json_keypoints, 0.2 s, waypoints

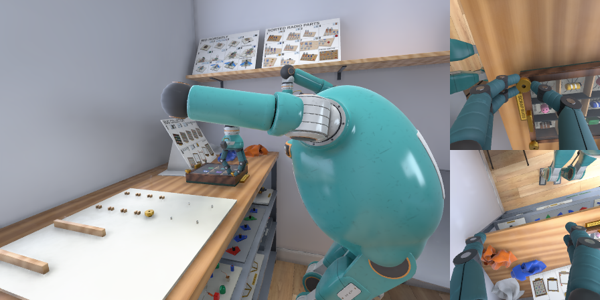R 291 -359 245, 0 0 -100, 0 100 0, 126, tips 0 -75 146, 12 74 147, -12 74 147. L 375 79 62, 0 0 -100, 100 1 0, 16, tips 0 17 145, 12 -16 146, -12 -17 146. Base. Camera -43 822 299, 51 -84 -17, -86 -52 -3
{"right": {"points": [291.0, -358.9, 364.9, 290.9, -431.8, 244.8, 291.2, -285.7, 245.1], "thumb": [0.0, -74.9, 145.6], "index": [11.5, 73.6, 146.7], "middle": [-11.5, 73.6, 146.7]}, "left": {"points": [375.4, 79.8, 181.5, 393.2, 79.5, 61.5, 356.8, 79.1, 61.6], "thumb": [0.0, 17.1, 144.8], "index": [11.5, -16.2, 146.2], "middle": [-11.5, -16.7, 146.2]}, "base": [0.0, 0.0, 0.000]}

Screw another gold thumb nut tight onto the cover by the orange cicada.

{"right": {"points": [291.0, -358.5, 365.4, 290.9, -431.4, 245.3, 291.3, -285.3, 245.5]}, "left": {"points": [375.0, 79.5, 181.5, 385.0, 74.5, 61.6, 365.0, 84.2, 61.5], "thumb": [0.0, 4.1, 139.9], "index": [11.5, -6.1, 142.4], "middle": [-11.5, -5.8, 142.2]}, "base": [0.3, -0.3, 0.000]}
